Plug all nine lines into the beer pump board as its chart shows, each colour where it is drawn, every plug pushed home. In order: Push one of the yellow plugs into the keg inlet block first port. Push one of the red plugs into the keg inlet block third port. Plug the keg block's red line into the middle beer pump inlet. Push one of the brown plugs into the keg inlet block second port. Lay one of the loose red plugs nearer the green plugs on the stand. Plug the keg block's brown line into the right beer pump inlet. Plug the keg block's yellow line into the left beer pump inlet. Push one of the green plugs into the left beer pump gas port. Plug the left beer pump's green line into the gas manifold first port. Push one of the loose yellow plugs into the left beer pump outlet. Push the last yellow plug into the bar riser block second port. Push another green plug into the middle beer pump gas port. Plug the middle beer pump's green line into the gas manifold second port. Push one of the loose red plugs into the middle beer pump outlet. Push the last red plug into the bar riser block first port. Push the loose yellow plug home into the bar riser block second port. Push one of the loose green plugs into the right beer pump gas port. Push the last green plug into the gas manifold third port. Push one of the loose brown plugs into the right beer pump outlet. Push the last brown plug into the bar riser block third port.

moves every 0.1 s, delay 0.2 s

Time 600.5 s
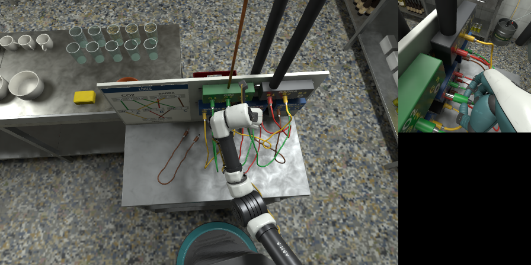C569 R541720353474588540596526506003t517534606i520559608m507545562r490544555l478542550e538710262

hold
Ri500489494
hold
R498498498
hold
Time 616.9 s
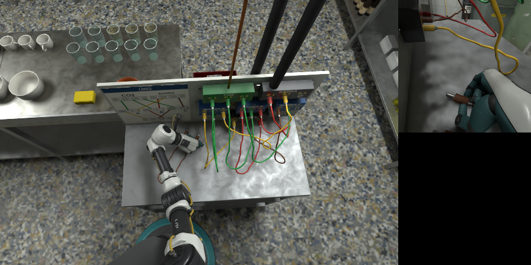C569 R493793350526588539583500445005t518531606i518559608m506543574r490540566l478539559e477734270

Rt503523487i505479486m500500497
Rm500500497r500500497l501500497
Rt502522488m500500497r500500497
Rm500500497l501501498
Rm500500497r500500497l500501498
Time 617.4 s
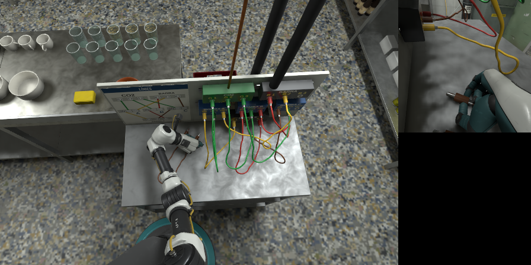C569 R493793350526588539583500445001t518534605i519558607m507543569r490540562l479539555e477734270

hold
Rt502521487m500500497r500501497l500500498
hold
Rm500501497r500501498l500501498
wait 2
R496486499501499503500m500501499r500501499l500501499
R490472500501498507500
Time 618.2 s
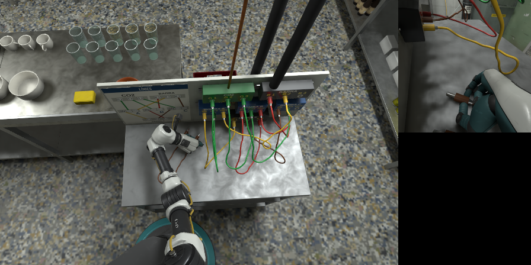C569 R493793350526588539583500445002t518534605i518558607m507544563r490541557l478541551e477734270

R482463499502494514500
R474466495502490520500t502519489i504481488r500502499
R469470491503485524500t503521487i505479486
R468472489503482524500
R470471486503479522500
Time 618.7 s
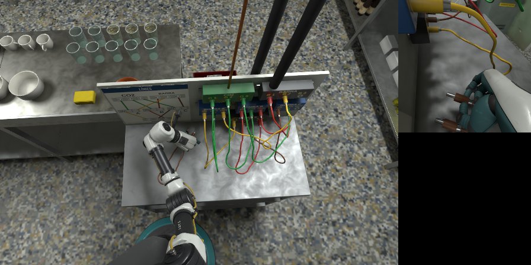C569 R484781349503590543586519453002t518534606i518558607m507545563r490543556l478542551e484739263

R473470484503477519500
R478468482503474515500
R485466482503471510500
R494466483504470504500
R504467486504470499500
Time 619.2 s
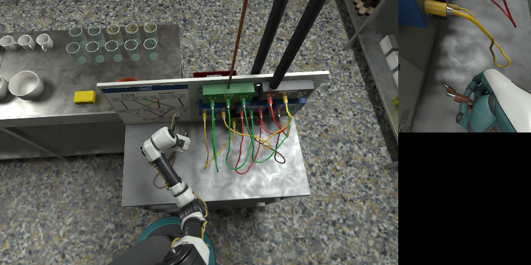C569 R470766342460582540587548488002t518534606i518558607m507545563r490543556l478542550e497743256

R511469491504471493500
R515469496504471490500t502519489i504480488
R516469500503471487500t501515491i503484490
R515469503502472487500t501511494i503487493m500501499r499501499l500501499
R510469505501472488500t501509496i502489494m500500499
